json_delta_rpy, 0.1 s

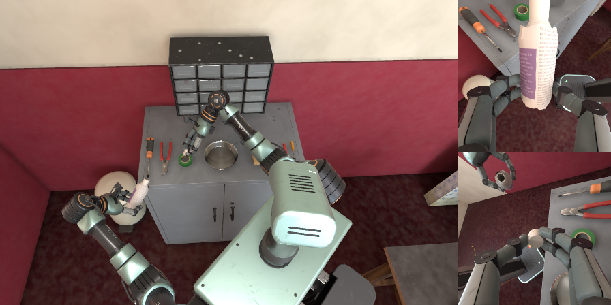R 550 -205 184, 6 70 -71, 74 -51 -44, 14, tips 0 -16 144, 12 15 145, -12 16 146. L 570 65 123, -4 -61 -79, -100 2 4, 41, tips 0 32 145, 12 -26 146, -12 -25 146. Camera 35 195 1167, 33 -43 -84, -76 -65 3

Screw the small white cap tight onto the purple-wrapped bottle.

{"right": {"position": {"x": 5.1, "y": 24.4, "z": 8.6}, "rotation": {"roll": 1.3, "pitch": -6.8, "yaw": 7.4}, "grip": 0.00}, "left": {"position": {"x": 0.1, "y": 0.4, "z": -0.1}, "grip": 0.20}}
